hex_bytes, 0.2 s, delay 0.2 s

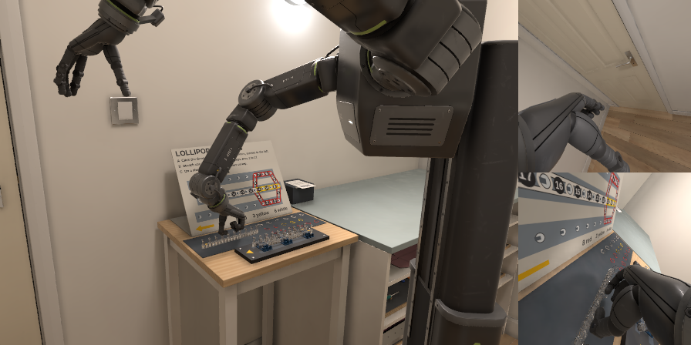R -81 442 1031, 0 100 0, 80 0 60, 15, tips 14 20 91, 14 58 92, 5 36 62, -8 34 55, -18 33 50. L -281 6 635, 0 100 0, 100 0 -8, 81, tips 13 10 103, 18 -89 104, 3 -89 105, -11 -90 102, -24 -88 86. Base. Camera 466, 0 23 97, 100 -1 0

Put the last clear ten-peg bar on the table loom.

800800800800800800FFF8098317F38087EC7FA8008007E08008007D98048007EC800800800800800800000800800800800800800800800800800800800800800800800800800
